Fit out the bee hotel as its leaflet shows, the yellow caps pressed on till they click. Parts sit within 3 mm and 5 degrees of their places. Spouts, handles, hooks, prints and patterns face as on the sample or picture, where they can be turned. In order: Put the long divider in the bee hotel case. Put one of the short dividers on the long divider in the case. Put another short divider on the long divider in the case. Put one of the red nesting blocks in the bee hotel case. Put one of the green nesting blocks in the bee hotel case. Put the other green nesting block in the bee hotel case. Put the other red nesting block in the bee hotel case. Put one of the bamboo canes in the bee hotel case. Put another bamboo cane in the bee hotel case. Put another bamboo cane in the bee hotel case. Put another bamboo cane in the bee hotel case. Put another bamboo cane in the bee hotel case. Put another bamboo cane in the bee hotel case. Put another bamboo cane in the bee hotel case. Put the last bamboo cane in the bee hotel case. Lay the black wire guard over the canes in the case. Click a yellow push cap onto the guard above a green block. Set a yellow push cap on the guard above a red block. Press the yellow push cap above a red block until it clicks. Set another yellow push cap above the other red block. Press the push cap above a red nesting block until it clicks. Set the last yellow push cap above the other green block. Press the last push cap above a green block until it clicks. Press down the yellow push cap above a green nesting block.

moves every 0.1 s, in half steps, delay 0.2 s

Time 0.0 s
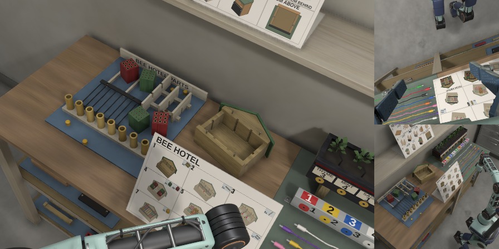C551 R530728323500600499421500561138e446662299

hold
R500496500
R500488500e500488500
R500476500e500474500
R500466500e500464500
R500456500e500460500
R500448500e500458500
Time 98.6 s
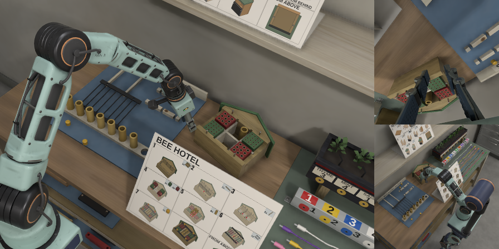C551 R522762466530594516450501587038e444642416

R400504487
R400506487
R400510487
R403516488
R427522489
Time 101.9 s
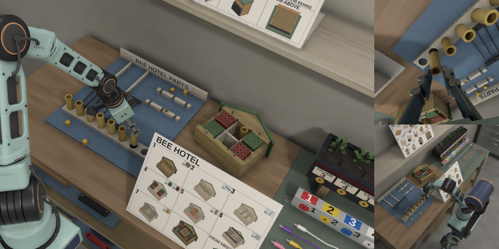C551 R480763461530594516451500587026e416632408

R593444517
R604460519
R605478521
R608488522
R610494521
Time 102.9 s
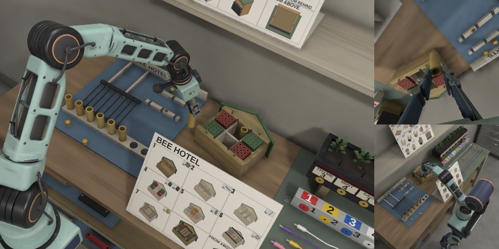C551 R534748471529594515451501587026e447644418

R610502521
R610502521
R605504521503498498500
R594506519
R562512513
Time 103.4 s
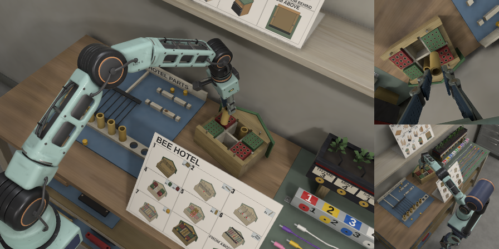C551 R564749476529595515451501587026e470664421

R531514509
R510508505
R501502502
hold
hold
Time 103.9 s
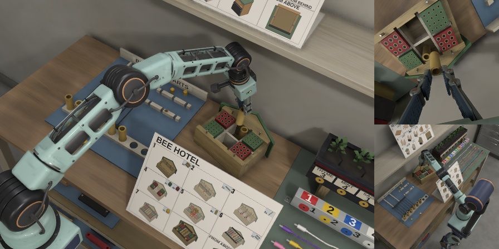C551 R573752478530594517450500587026e478674421

hold
R500504500
R498510501497502499500
R498516501
R501516502
R502518499
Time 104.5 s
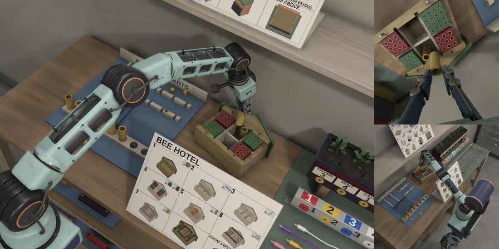C551 R573753478530594516451501587026e478674421

R502520499
R500522500
R500524500
R498532501
R500540500
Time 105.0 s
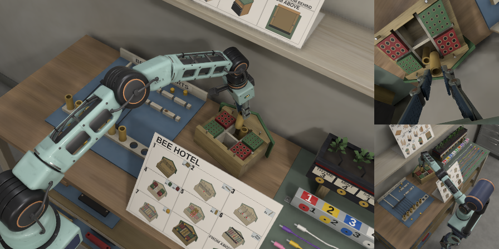C551 R573759478530594515451502587026e478677422

R500546500
R500544500e502522511
R500532500
R498520501
R500510500
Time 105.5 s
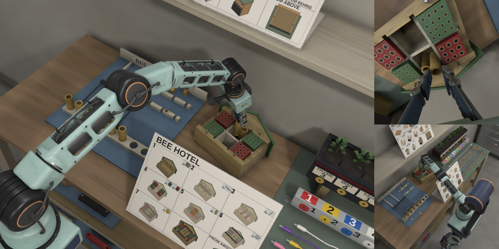C551 R573769478530594515451502587026e478682424

hold
hold
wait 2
R500500500500500500510
R500500500500500500509
hold
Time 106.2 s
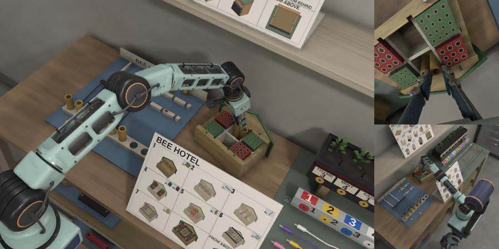C551 R573771478530594515451502587026e479682424

hold
R499496498
R497484499
R488472500500500500503
R457468496499500503500
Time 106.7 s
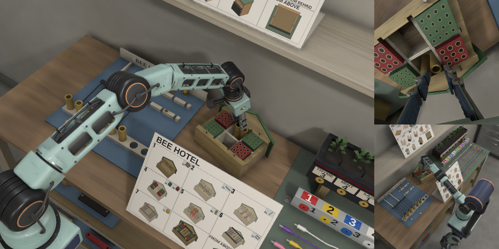C551 R572771478530594515451502587035e478681424

R424470491
R402476491
R395484491498500501500
R394492489
R393498487
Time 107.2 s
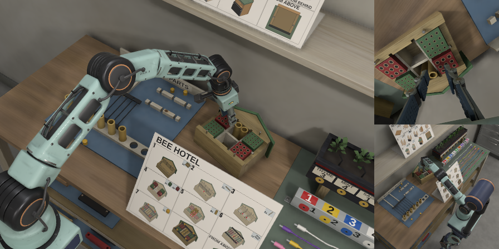C551 R555763477529594516451501587038e462661425

R391500488498500504500
R394500489
R395500488e427462494
R393500487
R394500489497500502500
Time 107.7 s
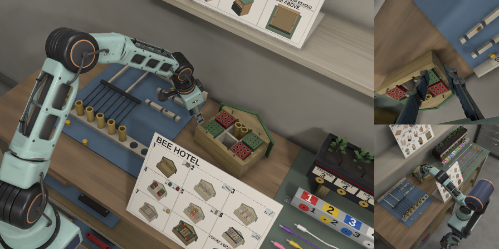C551 R526763474528595515451501587038e442647422

R395500488
R397502490
R394504489499500503500
R392504490498500504500
R397506490
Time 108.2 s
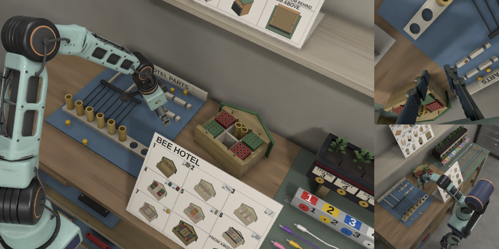C551 R497763471528595515451501587038e424639417

R398512491
R406520490
R438524492499500503500
R472526496
R493518500
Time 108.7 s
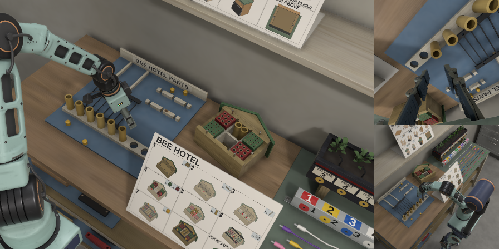C551 R470766468527595514451501587038e410636413

hold
hold
R500500500
R500502500
R500510500
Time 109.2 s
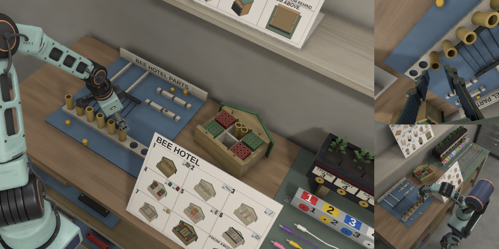C551 R468769468526596514451501587038e410637414

R500518500
R500522500
R500520500500502500500
R500512500
R500506500
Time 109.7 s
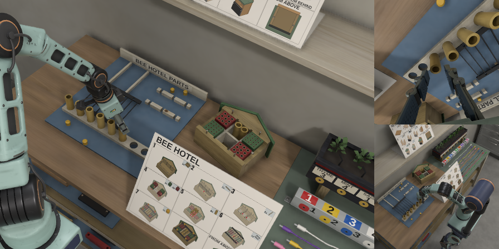C551 R468773468526596514451501587038e411639416

hold
R500500500498500501481
hold
hold
hold
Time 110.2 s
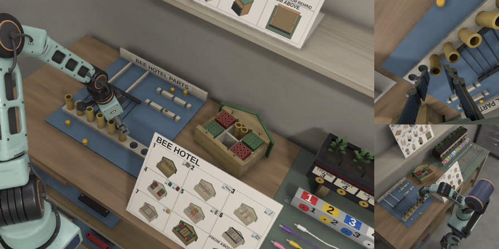C551 R468774468525596513452501587032e411640417

hold
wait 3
R500484500502500499504
R500466500
R504446500
R512430500498504501500
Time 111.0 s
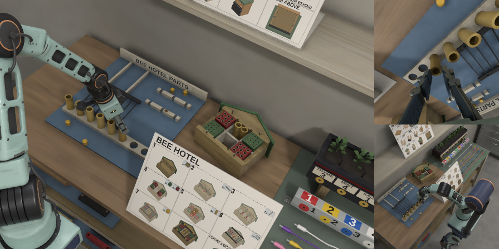C551 R468772468526596514451501587026e410638415

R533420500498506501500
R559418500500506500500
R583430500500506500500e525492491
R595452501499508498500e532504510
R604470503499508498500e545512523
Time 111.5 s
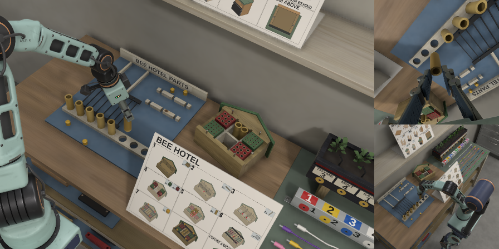C551 R477751468526596513455500589026e413632407

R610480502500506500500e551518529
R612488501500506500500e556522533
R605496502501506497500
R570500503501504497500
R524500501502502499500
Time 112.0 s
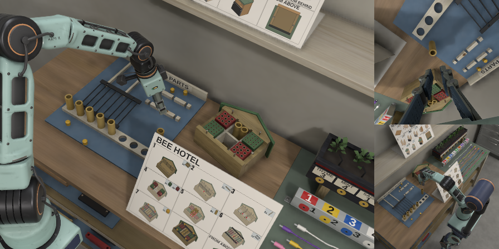C551 R503745468526596510460501592020e424636413

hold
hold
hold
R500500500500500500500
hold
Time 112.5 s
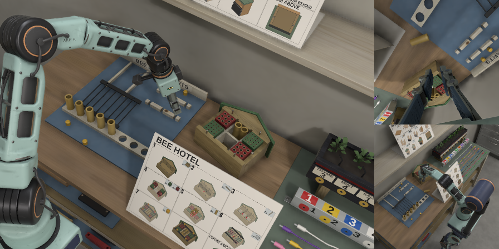C551 R512745468527596510462501593020e429638416

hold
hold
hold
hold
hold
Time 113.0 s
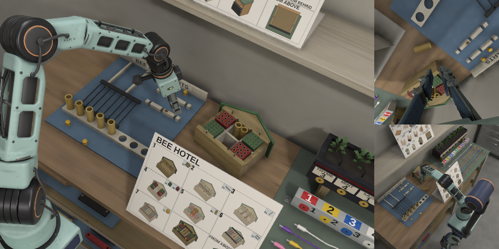C551 R512745468527596510462501593020e429638416

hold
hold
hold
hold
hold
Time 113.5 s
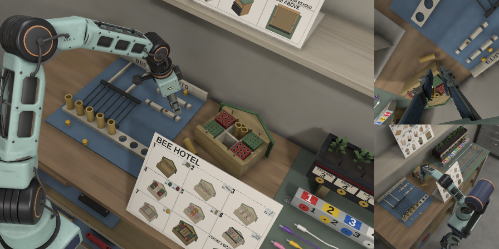C551 R512745468527596510462501593020e429638416

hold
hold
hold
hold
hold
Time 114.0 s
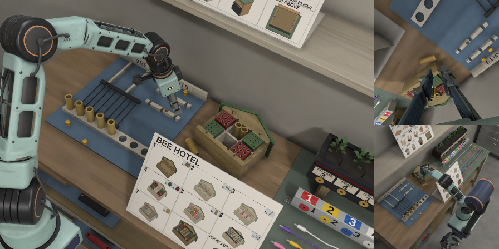C551 R512745468527596510462501593020e429638416

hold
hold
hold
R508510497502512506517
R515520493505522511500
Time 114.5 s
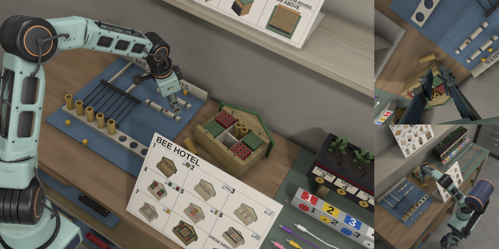C551 R512745468527596510462501593020e429638416

R518526491505528516500
R519528488506532517500
R520528490508534516500
R520528490508534516500
R520528490506534517500
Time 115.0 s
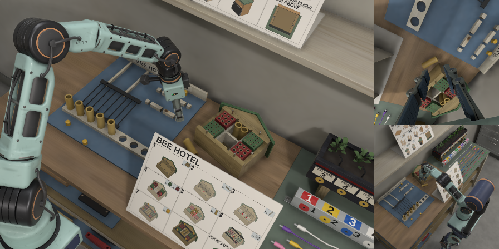C551 R516751466517598509486494599037e437643420

R520528490506532517500
R520528490508532516500
R519528488508534516500
R519528488505534516500
R520528490506534517500
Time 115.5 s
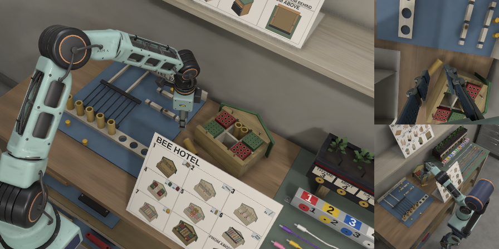C551 R522758463505599512519488597037e448649422

R518528491508532516500
R520528490508532516500
R520528490506534517500
R520528490506534517500
R520528490507534515500
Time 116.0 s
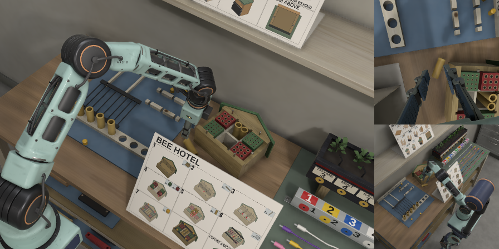C551 R527766460493598518551488585037e459656423

R520530490507534515500e532526499
R518530491508534516500e534528498
R515532493508532516500
R515532493508534516500
R511532495506532517500
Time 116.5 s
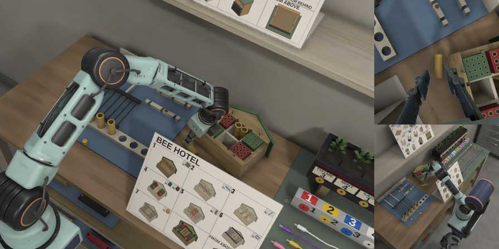C551 R532774458486595528577493564037e469664422

R505530497506524513500
R502528499504516507500
R500516500501508502500
hold
R500500500500500500500
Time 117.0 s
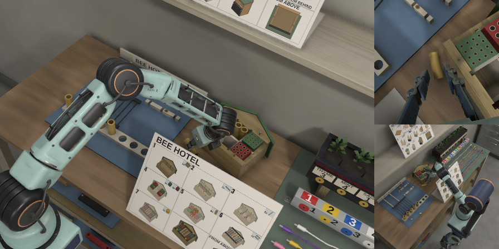C551 R534783457482592536590500544037e475668420

R500500500
hold
R500504500
R499510498
R499522498
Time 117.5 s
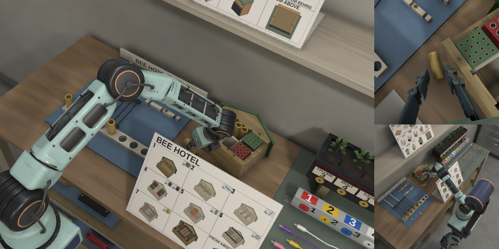C551 R534783457482592536590500544037e475669420

R499530498
R500534500
R500532500
R500524500
R502516499
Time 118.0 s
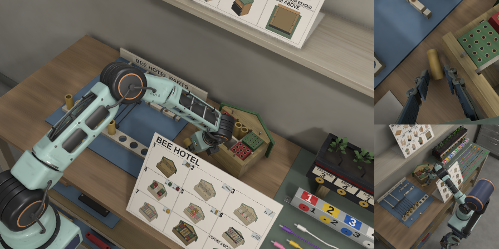C551 R534790457482592536590500544037e477673421

hold
hold
R498500501500500500480
hold
hold
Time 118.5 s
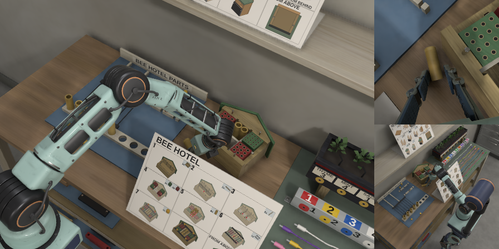C551 R534793457482592536590500544037e478674421

hold
hold
hold
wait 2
R500484500
R500468500
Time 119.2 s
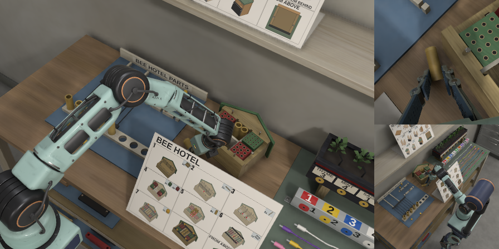C551 R534793457482592536590500544026e478674421

R501462497495498496500
R501468497486496490500
R500472500479494482500e446482531
R497474499474492478500e436488541
R497474499472492478500
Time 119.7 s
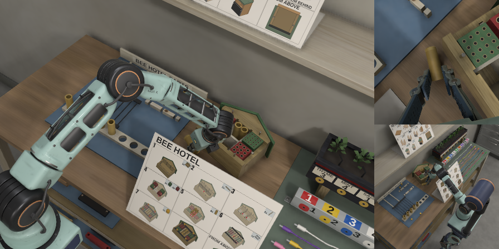C551 R534785456486594530589498546026e470668424

R497476499472492478500
R493480500472492478500
R491480501472492478500
R489480502472492478500
R487480501471492476500
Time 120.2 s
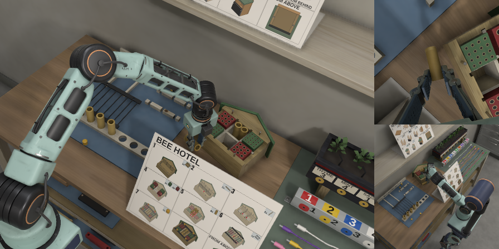C551 R533778456506600504584493554026e452667434

R484484501472492478500
R481488503472492478500
R480490506472492478500
R479492504471492476500
R477496505471492476500
